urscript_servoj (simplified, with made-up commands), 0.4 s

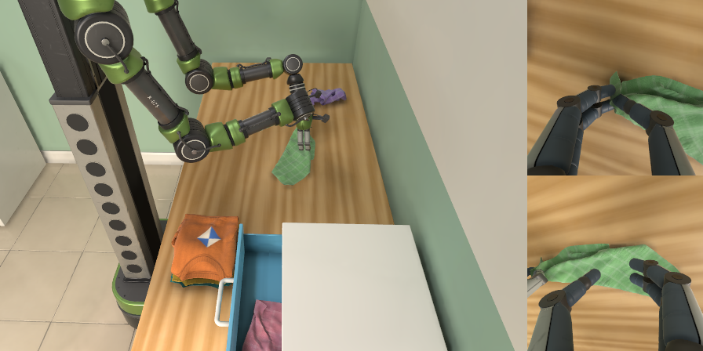R joints -21 17 86 40 -75 116, 573 56 888, 12 13 -98, -11 -98 -14, 40, tips 0 -29 146, 12 28 147, -12 28 147. L joints 9 10 90 33 -89 87, 576 254 837, 19 16 -97, 14 -98 -14, 0, tips 0 5 142, 12 -8 145, -12 -6 144. Torso joints 663. Base. Camera 472 -1086 1765, -3 74 -67, 100 3 -1
right: servoj([-0.3732, 0.3024, 1.4989, 0.6959, -1.3105, 2.0159])
right: rq_move(174)
right: set_thumb([0.000, -0.029, 0.146])
right: set_index([0.012, 0.028, 0.147])
right: set_middle([-0.012, 0.028, 0.147])
left: servoj([0.1499, 0.1744, 1.5691, 0.5673, -1.5550, 1.5147])
left: rq_move(255)
left: set_thumb([0.000, 0.005, 0.142])
left: set_index([0.012, -0.008, 0.145])
left: set_middle([-0.012, -0.006, 0.144])
set_torso([0.663])
set_base([0.000, 0.000, 0.0000])

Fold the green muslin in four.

right: servoj([-0.4630, 0.5674, 1.0112, 0.6077, -1.1632, 2.0011])
left: servoj([0.1738, 0.1782, 1.5596, 0.6168, -1.5650, 1.5025])
left: set_thumb([0.000, -0.008, 0.134])
left: set_index([0.012, 0.007, 0.138])
left: set_middle([-0.012, 0.005, 0.138])
set_base([0.000, 0.000, 0.0001])
